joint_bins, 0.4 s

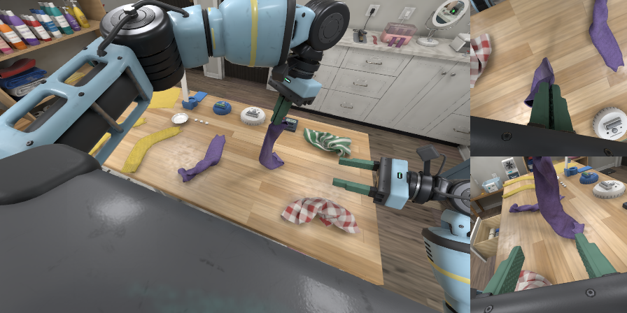R joints 37 28 -7 110 -88 79 -48, 464 -142 1017, 17 92 -34, 98 -18 -2, 68. L joints 120 8 -95 67 106 -104 22, 515 57 1092, -17 16 -97, 60 80 2, 2. Torso joints 472. Base. Head 22 52. Camera 139 28 1385, 57 23 -79, 38 -93 0

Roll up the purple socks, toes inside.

128 128 128 128 128 128 128 158 147 112 111 104 141 119 66 2 128 128 128 128 128 128
